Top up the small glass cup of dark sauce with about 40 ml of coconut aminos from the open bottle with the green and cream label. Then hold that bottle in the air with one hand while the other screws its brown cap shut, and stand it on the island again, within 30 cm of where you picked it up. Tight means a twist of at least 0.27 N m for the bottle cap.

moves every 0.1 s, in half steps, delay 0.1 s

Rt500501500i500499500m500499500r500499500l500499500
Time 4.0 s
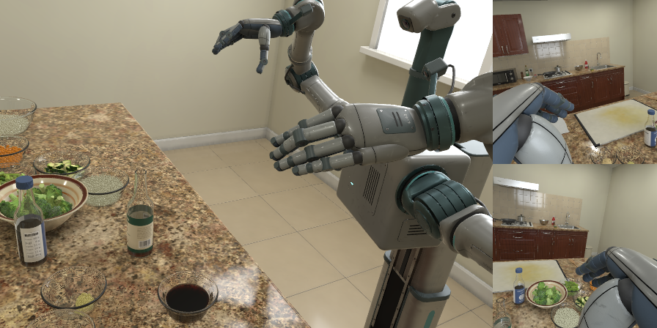C526 R501565521467577446406469513093t515490622i521603619m504605623r487605619l472601598e554594609 L528560385446575539582535545093t515510622i521397619m504395623r487394619l472398598e626604376

R493508493496500501500t500505500i500496501m500495500r500495500l500497502
R480520484492500502500
R462534471488500500500t500504500m500496500r500496500
R443546459482502500500m500498500l500498501
R431554451478502500500
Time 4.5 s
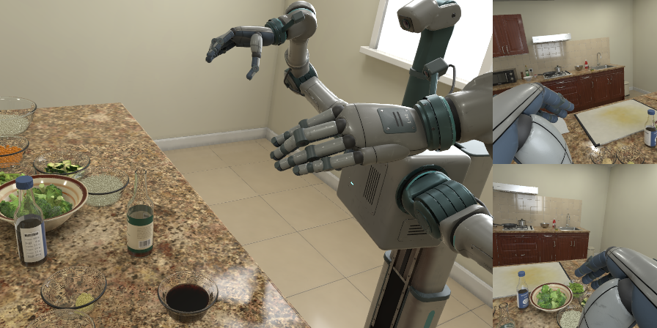C526 R493572515467572439406470516089t515496622i521600620m504600623r488600620l472598600e552596609 L528560385446575539582535545093t515510622i521397619m504395623r487394619l472398598e626604376

R426556448476500503500t500501500i500503499
R428562447476500503500t500507501i500501500m500498500
R434570448476500503500t500501500i500499501m500499500
R441578451476500503500t500499500
R448584453476500501500i500498501m500501500
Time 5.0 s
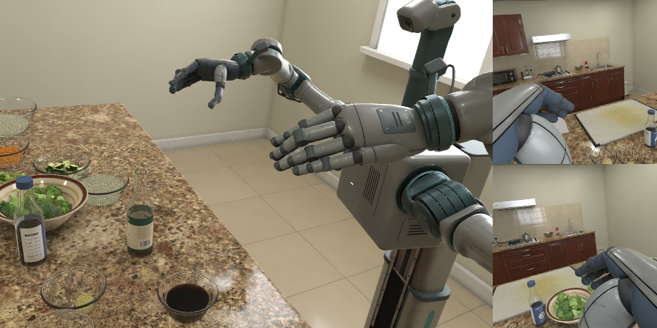C526 R476587502466558426406472521086t515499623i521600620m504598623r488600620l472597601e548600607 L528560385446575539582535545093t515510622i521397619m504395623r487394619l472398598e626604376

R458590455476500501500
R467596456476500501500e475534487
R479602457476498501500e474544485
R491602463473498499500
R496602462471496500500
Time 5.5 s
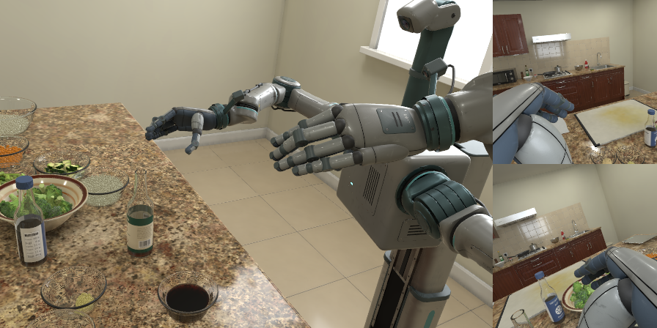C526 R467613490467540415406477526087t515497622i521599621m504599623r488600620l472597601e541608604 L528560385446575539582535545093t515510622i521397619m504395623r487394619l472398598e626604376

R494600462469496500500
R488594462471496498500
R478582464475494497500
R476564470481496498500
R482544479485498499500e489544476
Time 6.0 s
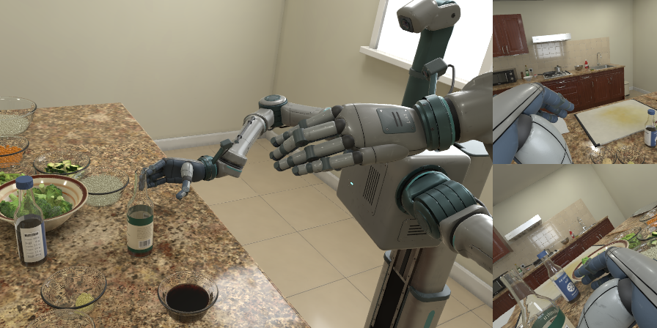C526 R464638480472518406405485526087t515497622i521599621m504599623r488600620l472597601e535622597 L528560385446575539582535545093t515510622i521397619m504395623r487394619l472398598e626604376

R489526488490498500500
hold
hold
hold
hold
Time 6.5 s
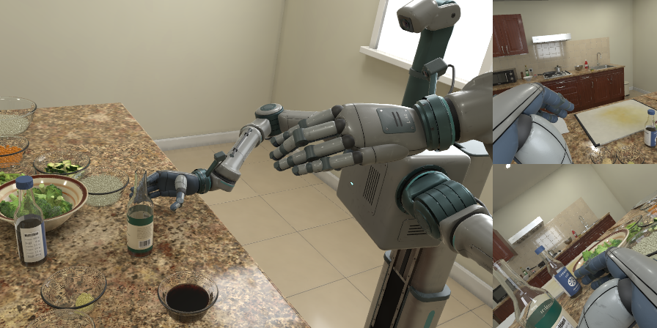C526 R462642477473513405404486526087t515497622i521599621m504599623r488600620l472597601e533629593 L528560385446575539582535545093t515510622i521397619m504395623r487394619l472398598e626604376

R497500484
R492502469t500504500i500495501m500495500r500496500l500499500
R486504452
R483506438i500497501m500495500r500496500l500495502
R485506434500502500500t500504500i500495501m500495500r500496500l500497502
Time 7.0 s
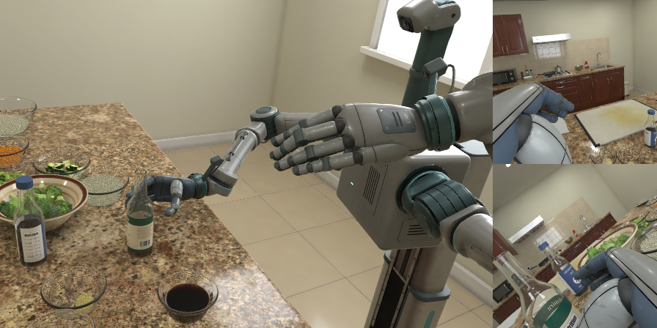C526 R460643467473513405404486525080t515500622i521594622m504595623r488596620l472595601e527630585 L528560385446575539582535545093t515510622i521397619m504395623r487394619l472398598e626604376

R486504442t500509500i500490502m500490500r500491500
R489502455t500510500i500490501m500489500r500489500l501496502
R492502471t500509500i500492501m500495500r500491500l501492503
R497502484i500497500m500497500r500496500l500492503
Ri500498500m500498500r500498500l500495502
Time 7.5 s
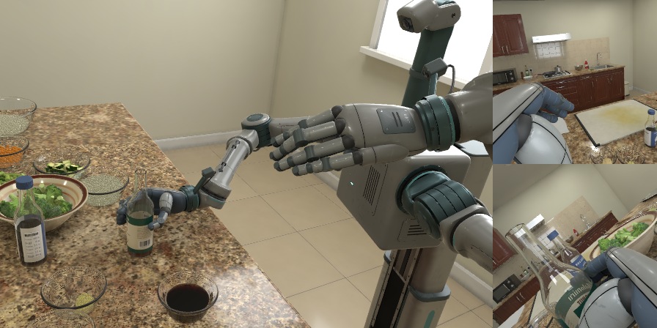C526 R457644457472513405405486526058t515511622i521583623m504584623r488584620l472588605e523632575 L528560385446575539582535545093t515510622i521397619m504395623r487394619l472398598e626604376

Rt501514498i500492500m500494499r500496500l500495501
Rt501517497i500490500m500494499
Rt502523495i499487500m500493499
Rt502523494i499485499m500494499
Rt502524493i499482498m500492499r500498500l500498501
